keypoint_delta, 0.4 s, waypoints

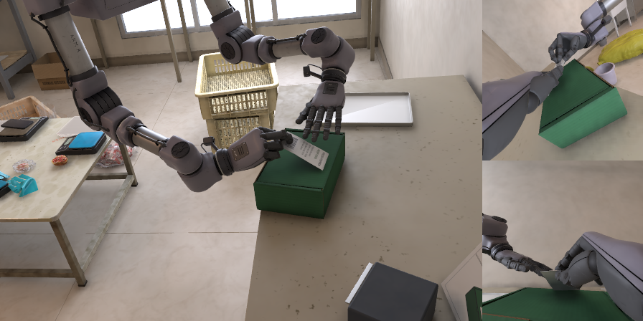R 31 576 952, 87 30 40, 46 -81 -37, 0, tips 15 39 124, 21 49 125, 5 55 122, -12 43 56, -28 40 51. L 124 633 1054, -13 96 -25, 33 28 90, 28, tips 56 -104 74, 30 -141 100, 5 -154 102, -20 -145 97, -44 -120 88. Base. Camera 1512, -7 54 84, 99 13 0

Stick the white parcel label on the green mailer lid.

R491523502500501501500501501t502508498i500496498m500499499r500499500l500500500 L488533471498498496501501504t501500501i500497496m500500500r500500500l499498497 B500500500
